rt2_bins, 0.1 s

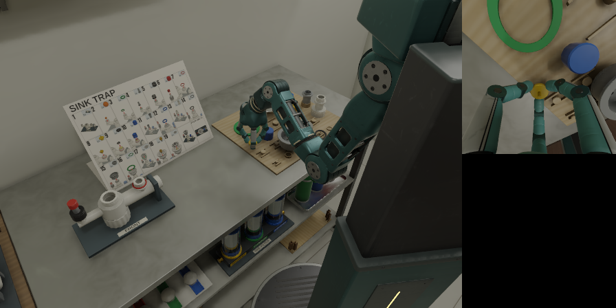R 433 200 38, 0 0 -100, -61 -80 0, 26, tips 0 -20 152, 19 11 152, -19 11 152. Base. Camera -426 358 783, 73 -7 -68, -11 -99 -2

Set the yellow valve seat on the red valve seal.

0 124 135 133 128 128 133 236 128 128 128 128 128 128 128 128 128 128 128 128
